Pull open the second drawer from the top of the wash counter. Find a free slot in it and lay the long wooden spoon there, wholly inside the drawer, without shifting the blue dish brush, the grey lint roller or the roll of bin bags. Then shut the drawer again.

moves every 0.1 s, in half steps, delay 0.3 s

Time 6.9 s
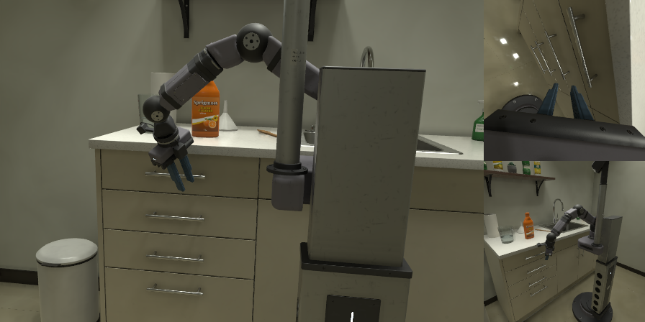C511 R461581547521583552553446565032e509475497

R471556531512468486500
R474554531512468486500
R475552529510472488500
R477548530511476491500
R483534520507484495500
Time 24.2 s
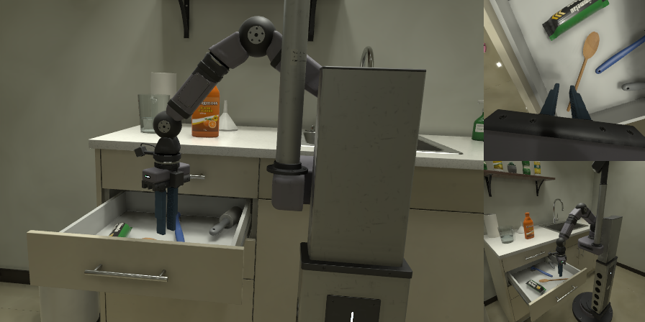C511 R455596496500600503554498584026e510472491

R455488404496476492500
R455506407496476492500
R461534422496474492500
R470568451496472492500
R481582479496474492500
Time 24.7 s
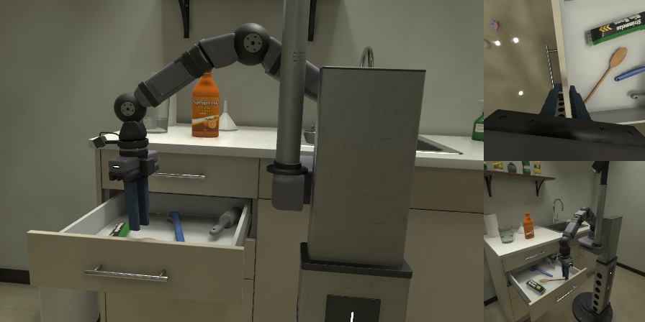C511 R443587472507600502534496594026e506478479

R492574501497482495500
R498550509498490499500
hold
R499504502
R499500502500500500500
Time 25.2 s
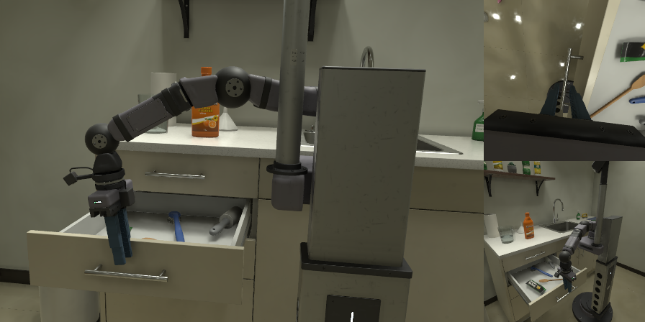C511 R438603463515599502513496599026e496501474

hold
hold
R503526500
R506552500
R507554501
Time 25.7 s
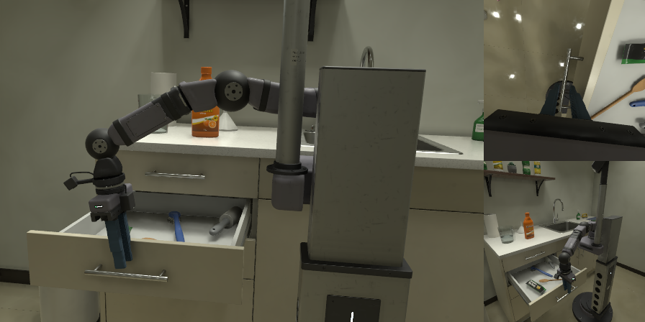C511 R438606464515599502512496599026e496503474

R506540500
R504522501
R500506500
hold
R500500500500500500474
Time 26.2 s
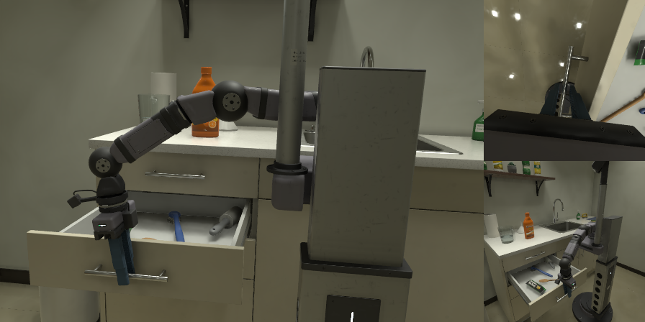C511 R439617464515599502512496599026e495509474

hold
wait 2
R500500506
R502500520504500501500
R505500541507500501500
R505500565513500500500
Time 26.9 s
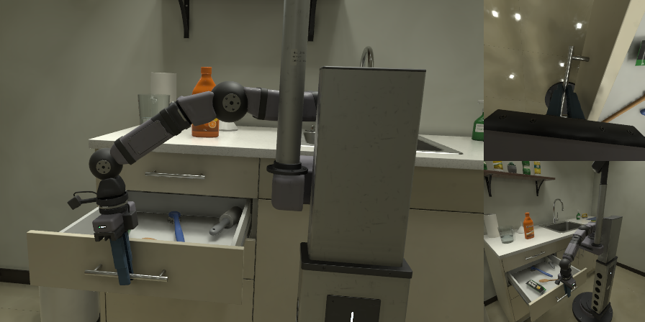C511 R439617464515599502512496599012e495509474

R508502580517500501500
R511502596523498501500
R511502608524498499500
R511502620524498499500
R513502624526498501500
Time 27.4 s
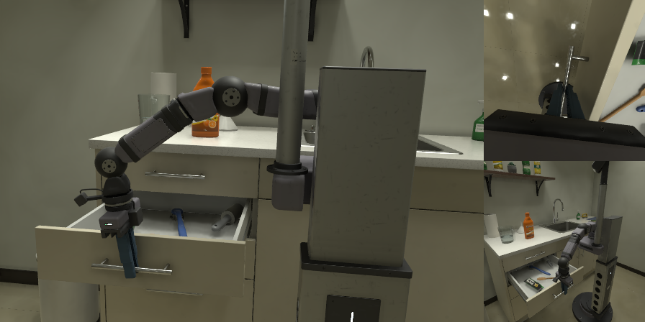C511 R440617473514599507511491599012e495506477

R512502622527496502500
R513502621527496502500
R513502621526496501500
R511500620526498501500
R513500618526496501500
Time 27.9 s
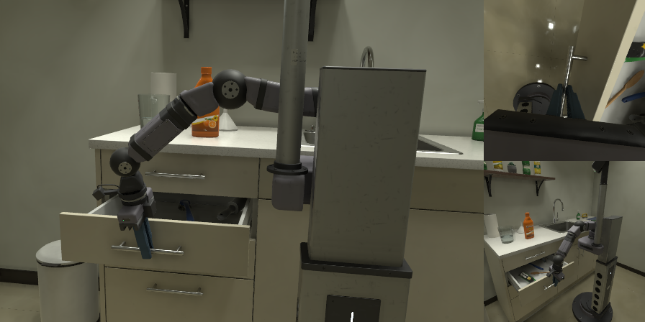C511 R444617505513595530510469594012e495503484

R513500618526496501500
R513498615526498501500
R512498613524498502500
R511498601521498500500
R510496587518500500500
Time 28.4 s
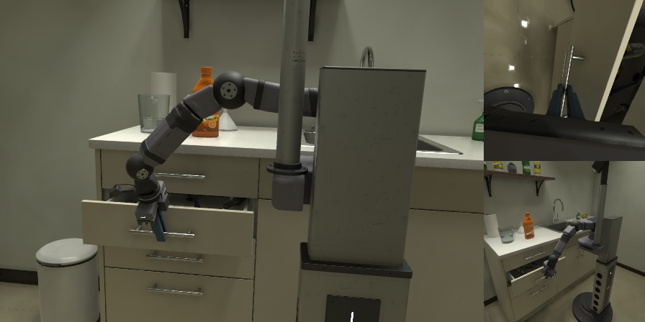C511 R447617536511585551509448585012e495504494

R507496566516500500500
R506496552514500502500
R505496541512500502500
R504496535510500501500
R505496528
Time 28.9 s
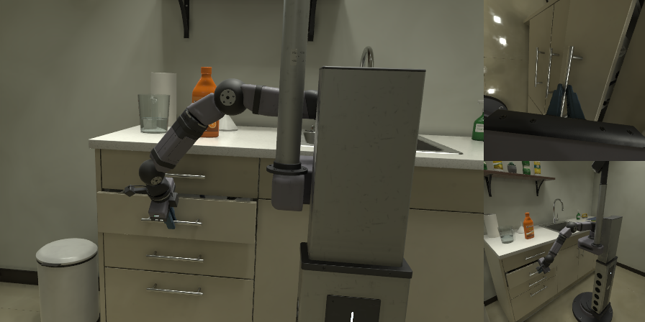C511 R450616561509575565508434575012e496508502

R503496518506502500500
R502496507
R502496510504502501500
hold
hold
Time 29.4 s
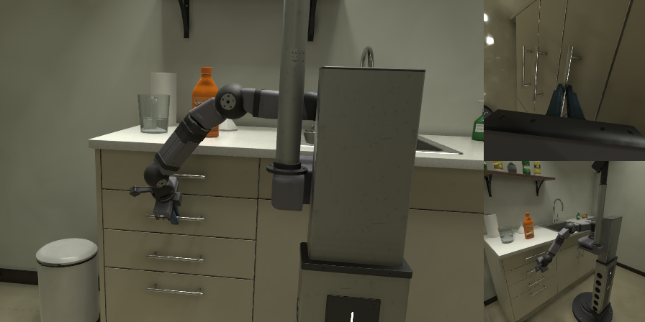C511 R451616570508571570507429570012e497511505

R502496510503502500518
hold
hold
hold
R498498493
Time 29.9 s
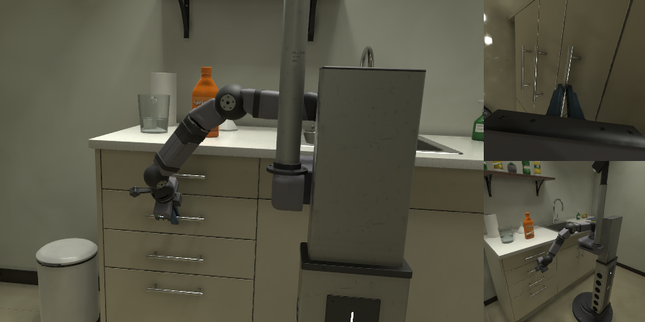C511 R451616570508570571507429570013e497511505

R497480476
R495460454500500500530
R492446433
R493444421
R492444423
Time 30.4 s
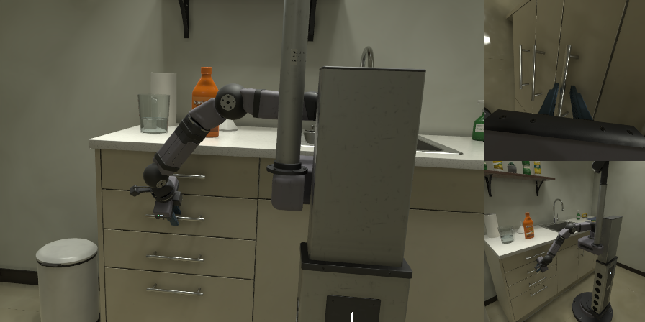C511 R451614569509569572508428569030e496510504

R494454432
R496474458
hold
hold
hold
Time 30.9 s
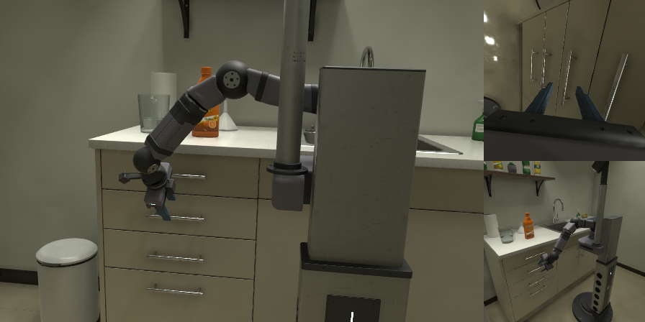C511 R448599550508569572508428569060e497497493

hold
R500500500
hold
hold
hold
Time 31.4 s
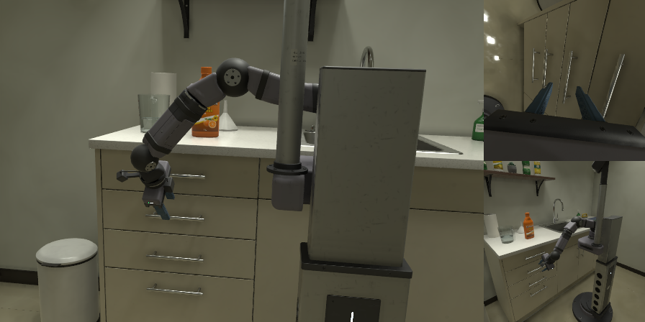C511 R448598548509569572508428569060e497496492

hold
hold
hold
hold
hold
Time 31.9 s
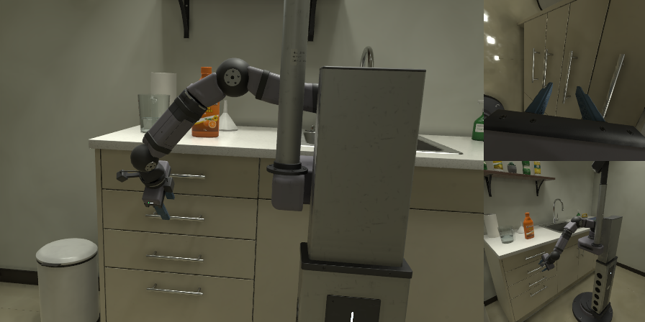C511 R448598548509569572508428569060e497496492

done
